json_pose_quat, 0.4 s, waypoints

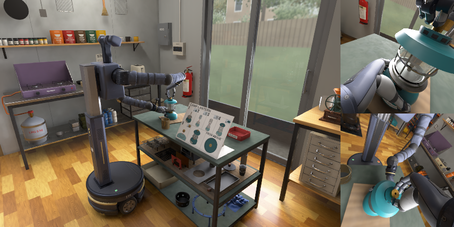R 569 -134 962, 0 0 -100, -71 70 0, 20, tips 15 28 124, 21 65 125, 4 61 125, -13 59 121, -28 61 109. L 563 -125 788, 43 -70 -57, -85 -52 1, 96, tips 16 20 119, 22 -110 122, 4 -112 123, -11 -110 121, -28 -102 103. Base. Camera -606 -1650 1503, 57 74 -35, 79 -61 -1
{"right": {"position": [0.569, -0.134, 0.962], "rotation": [0.001, -0.387, 0.922, -0.001], "gripper": 0.020, "thumb": [0.015, 0.028, 0.124], "index": [0.021, 0.065, 0.125], "middle": [0.004, 0.061, 0.125], "ring": [-0.013, 0.059, 0.121], "little": [-0.028, 0.061, 0.109]}, "left": {"position": [0.563, -0.125, 0.788], "rotation": [0.230, 0.774, -0.430, 0.404], "gripper": 0.096, "thumb": [0.016, 0.020, 0.119], "index": [0.022, -0.110, 0.122], "middle": [0.004, -0.112, 0.123], "ring": [-0.011, -0.110, 0.121], "little": [-0.028, -0.102, 0.103]}, "base": [0.000, 0.000, 0.000]}

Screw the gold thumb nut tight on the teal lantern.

{"right": {"position": [0.569, -0.137, 0.960], "rotation": [0.000, 0.021, 1.000, -0.003], "gripper": 0.005, "thumb": [0.016, 0.033, 0.123], "index": [0.021, 0.061, 0.124], "middle": [0.004, 0.059, 0.124], "ring": [-0.013, 0.058, 0.121]}, "left": {"position": [0.563, -0.126, 0.786], "rotation": [0.226, 0.774, -0.431, 0.404], "thumb": [0.010, 0.014, 0.120], "index": [0.021, -0.108, 0.123], "middle": [0.005, -0.104, 0.125], "ring": [-0.011, -0.104, 0.122], "little": [-0.028, -0.103, 0.103]}}
